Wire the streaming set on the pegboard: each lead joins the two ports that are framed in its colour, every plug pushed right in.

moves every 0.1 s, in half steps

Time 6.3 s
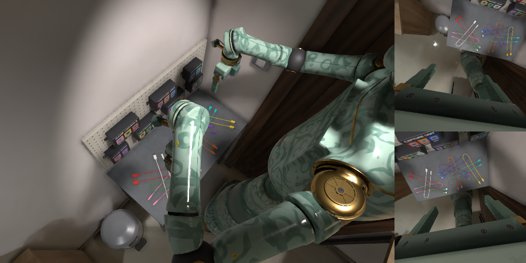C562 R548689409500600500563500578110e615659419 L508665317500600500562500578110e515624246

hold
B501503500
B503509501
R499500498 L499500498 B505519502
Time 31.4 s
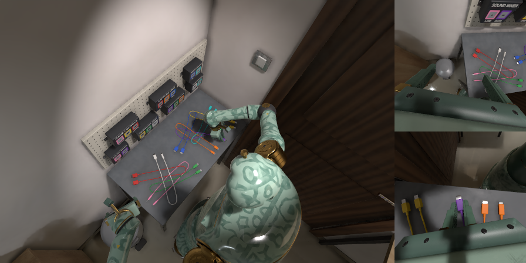C562 R576818405547587483466500406015e616738409 L449762293472586541583500556110e463719198

R463382499501558498500
R460390497498566499500
R458398496498568499500
R458402496498570499500
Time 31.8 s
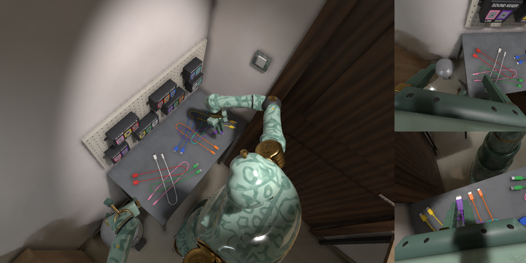C562 R567791404534587464425501433015e618727412 L449762293472586541583500556110e463719198

R460408497497568501500
R460412497499568502500
R461416496500568500500
R461416496498568499500
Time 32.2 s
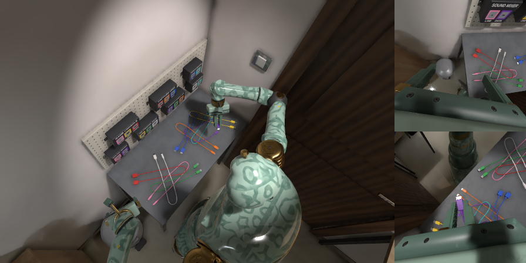C562 R559774404514587453404500473015e622719412 L449762293472586541583500556110e463719198

R462420498497568501500
R462420498499568502500
R463418499500568500500
R464416498500568500500
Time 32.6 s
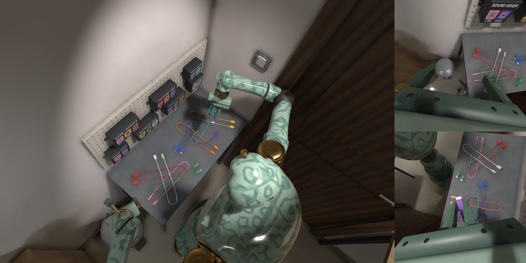C562 R549754403485587453405500531015e627714411 L449762293472586541583500556110e463719198

R463416499500566500500
R462412498497568501500
R463408499497568501500
R464402498500568500500
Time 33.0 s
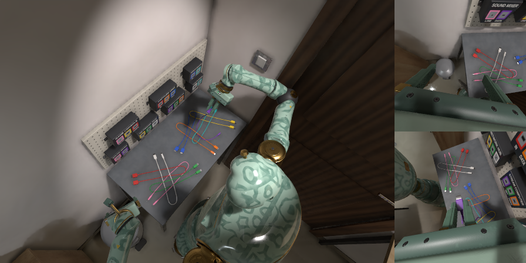C562 R541735403463587467433500574015e629710411 L449762293472586541583500556110e463719198

R463394497500566500500
R460384493497558505500
R459376490496548511500
R459370488494528518500
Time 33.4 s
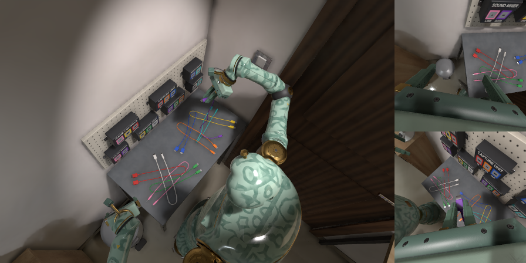C562 R532709402449585485471499596015e619704414 L449762293472586541583500556110e463719198

R460370481491510523500
R461368480491502527500
R462364478493500533500
R465364477492500534500e461458496
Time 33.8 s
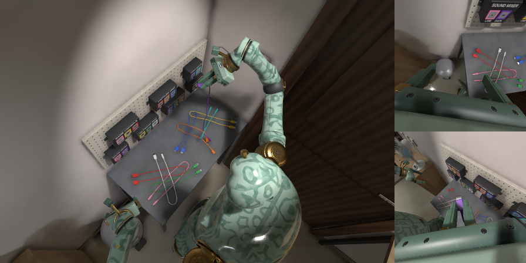C562 R523680398433572483476500597015e607695415 L449762293472586541583500556110e463719198

R465364477491500536500
R465364477491498536500
R466364478491498536500
R467368481493500533500 L500500500
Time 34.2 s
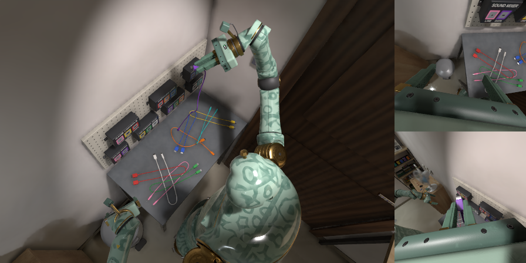C562 R516650393417551478475500597015e596684412 L449762293471586541583500556110e462719198

R471380483494502526500
R473398487495500520500
R477418491496500514500
R487456499
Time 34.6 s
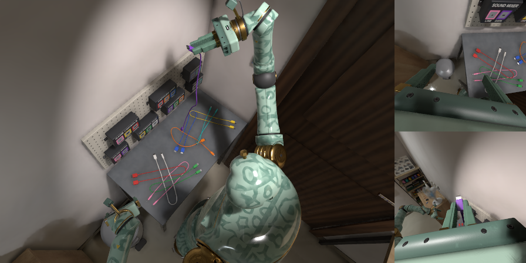C562 R510627390410537477475500597015e587673406 L449762293472586541583500556110e462719198

R495486501
hold
hold
hold
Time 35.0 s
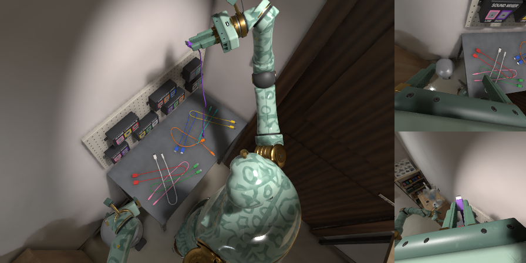C562 R509625390410536477475500597015e586672406 L449762293472586541583500556110e462719198

hold
hold
hold
hold
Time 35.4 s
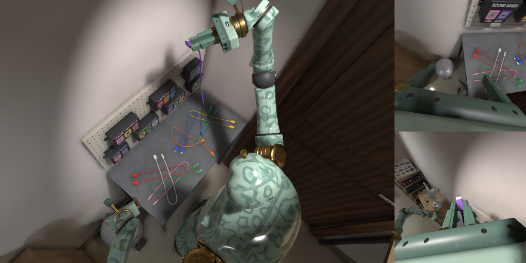C562 R509625390410536477475500597015e586672406 L449762293472586541583500556110e462719198

hold
hold
hold
hold
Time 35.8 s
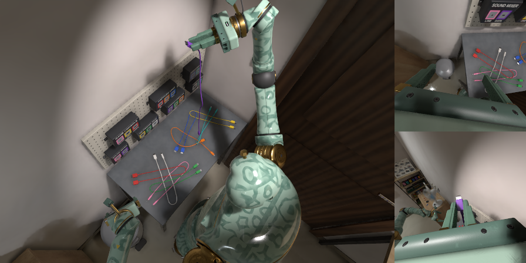C562 R509625390410536477475500597015e586672406 L449762293472586541583500556110e462719198

hold
hold
hold
hold
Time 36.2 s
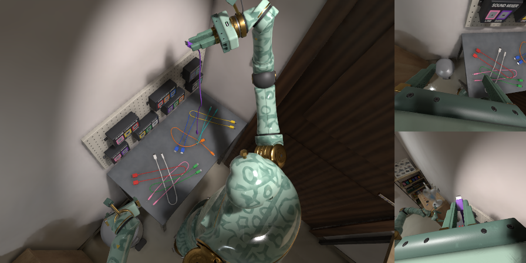C562 R509626390410536477475500597015e586672406 L449762293472586541583500556110e462719198

hold
hold
hold
hold
